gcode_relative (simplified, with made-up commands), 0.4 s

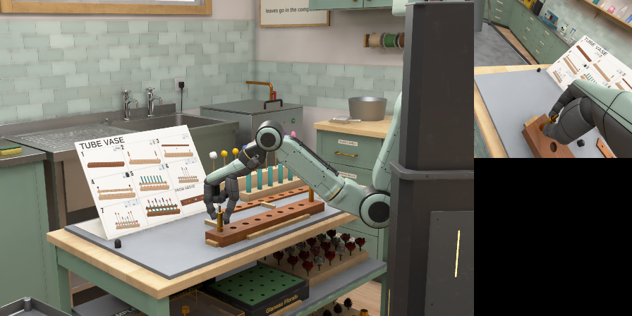R 139 535 94, -2 7 -100, 35 94 6, 6, tips 21 38 149, 21 72 151, 8 54 84, -14 51 75. Base. Camera -1382 484 592, 98 0 -22, 0 -100 -1

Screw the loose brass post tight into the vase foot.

G91 G1 X0.0 Y0.0 Z0.0 A0.0 B0.0 C0.0 S1.9
M100 (thumb) -15.6 6.2 -0.1
M100 (index) 13.9 -5.3 0.0
